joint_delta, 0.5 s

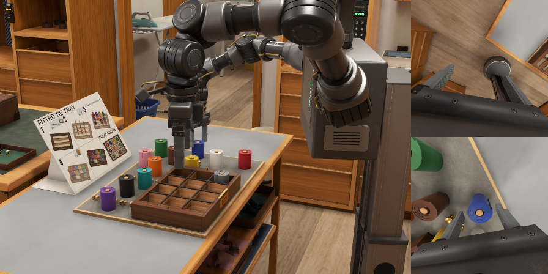R joints 88 59 -121 69 -59 10 -41, 496 -590 82, 0 0 -100, -58 -81 0, 72. L joints -22 136 22 103 -71 39 128, 449 473 445, 0 0 -100, 0 -100 0, 110. Torso joints 878. Base. Camera 328 1629 894, 6 -94 -34, -100 -6 0

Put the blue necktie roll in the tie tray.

R486496501491511501499472 L499500500500500500500500 B500500500
